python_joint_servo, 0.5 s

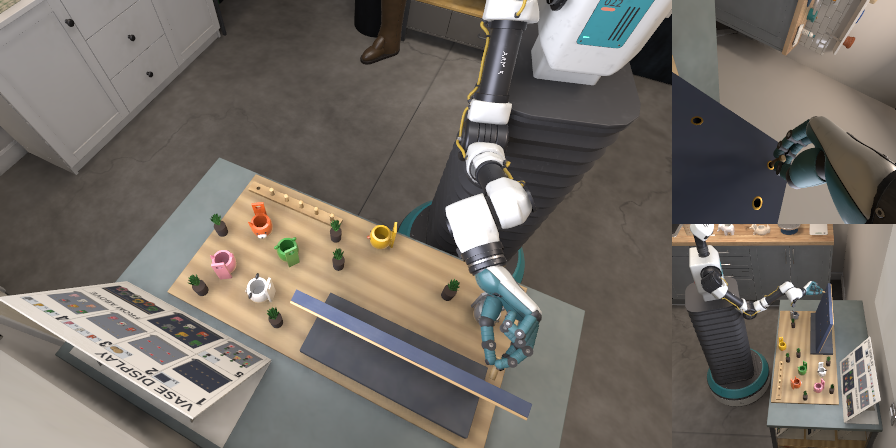R joints 29 -2 94 31 -52 -107, 686 -159 284, 94 -20 -28, 21 98 2, 0, tips 15 40 124, 24 57 126, 6 51 125, -10 43 56, -22 42 51. Torso joints 443. Base. Camera 856 -375 914, -49 -10 -86, -19 98 -1
arm.servo_j([0.500, -0.036, 1.649, 0.544, -0.900, -1.873])
arm.gripper.move(0.000)
arm.move_thumb(0.015, 0.040, 0.124)
arm.move_index(0.024, 0.057, 0.126)
arm.move_middle(0.006, 0.051, 0.125)
arm.move_ring(-0.010, 0.043, 0.056)
arm.move_little(-0.022, 0.042, 0.051)
torso.move(0.443)
base.move(0.000, 0.000, 0.000)

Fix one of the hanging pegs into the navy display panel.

arm.servo_j([0.525, -0.026, 1.600, 0.563, -0.878, -1.888])
arm.move_thumb(0.017, 0.047, 0.121)
arm.move_index(0.023, 0.051, 0.124)
arm.move_middle(0.006, 0.052, 0.125)
arm.move_little(-0.021, 0.042, 0.051)
